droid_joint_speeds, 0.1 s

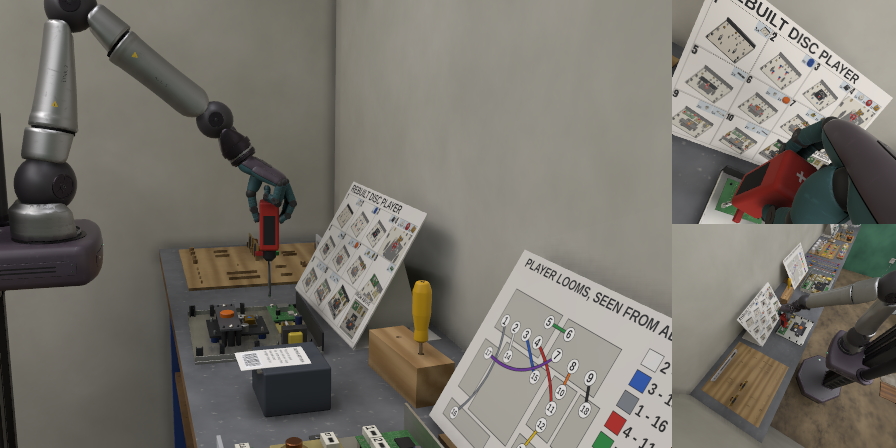R joints -41 14 -41 119 5 15 9, 508 17 1045, -1 0 -100, 98 -18 -1, 36, tips 14 20 124, 23 71 125, 6 71 125, -10 42 56, -22 42 51. Torso joints 718. Base. Camera 216 -1545 1368, 27 94 -21, 96 -27 1

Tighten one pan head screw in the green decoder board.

[0.37, 0.05, 0.30, -0.01, 0.21, -0.09, -0.31, 0.78, 0.000, 0.000, 0.000, 0.000, 0.000, 0.000, 0.000, 0.000, 0.000, 0.000, 0.000, 0.000, 0.000, 0.000, 0.000, 0.000, 0.000, 0.000, 0.00]
